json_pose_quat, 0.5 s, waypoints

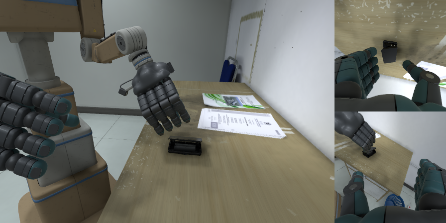R 594 -77 195, 48 76 -43, 87 -37 32, 156, tips 0 -96 181, 43 93 184, 14 93 184, -14 93 184, -43 93 184. L 560 238 100, 52 18 -84, -63 74 -23, 72, tips 0 51 180, 43 -48 183, 14 -48 183, -14 -48 183, -43 -48 183. Camera 935 -125 345, -68 62 -39, 67 74 1
{"right": {"position": [0.594, -0.077, 0.195], "rotation": [0.168, -0.655, -0.536, -0.505], "gripper": 0.156, "thumb": [0.000, -0.096, 0.181], "index": [0.043, 0.093, 0.184], "middle": [0.014, 0.093, 0.184], "ring": [-0.014, 0.093, 0.184], "little": [-0.043, 0.093, 0.184]}, "left": {"position": [0.560, 0.238, 0.100], "rotation": [0.285, -0.357, 0.889, -0.014], "gripper": 0.072, "thumb": [0.000, 0.051, 0.180], "index": [0.043, -0.048, 0.183], "middle": [0.014, -0.048, 0.183], "ring": [-0.014, -0.048, 0.183], "little": [-0.043, -0.048, 0.183]}}

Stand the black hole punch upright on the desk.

{"left": {"position": [0.596, 0.249, 0.041], "rotation": [0.287, -0.350, 0.891, -0.022], "gripper": 0.073}}
